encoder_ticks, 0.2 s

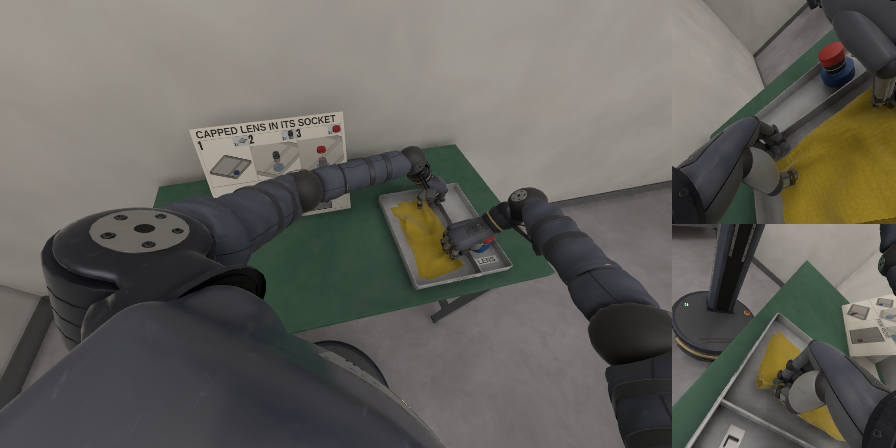R joints 66 9 -79 39 105 -88 -112, 550 -58 26, 0 0 -100, -73 68 0, 0, tips 17 36 123, 22 48 125, 4 43 123, -12 47 121, -27 49 109. L joints 55 16 -58 54 61 -49 -17, 681 78 29, 0 0 -100, -73 68 0, 29, tips 15 -25 124, 21 -69 125, 4 -69 125, -12 -69 122, -28 -71 109. Torso joints 737. Base. Head 36 56. Camera 108 41 637, 45 33 -83, 58 -81 0
2794,2146,1148,2493,3237,1045,779,0,17,36,123,22,48,125,4,43,123,-12,47,121,-27,49,109,2672,2232,1390,2667,2743,1485,1857,29,15,-25,124,21,-69,125,4,-69,125,-12,-69,122,-28,-71,109,737,0,0,2048,2454,2685

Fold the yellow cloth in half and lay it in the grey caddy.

2793,2145,1148,2490,3237,1045,777,0,20,67,108,18,28,115,5,37,120,-12,47,122,-27,49,109,2687,2236,1372,2671,2756,1483,1869,29,15,-25,124,21,-69,125,4,-70,125,-12,-68,122,-27,-71,109,738,0,0,2048,2454,2685
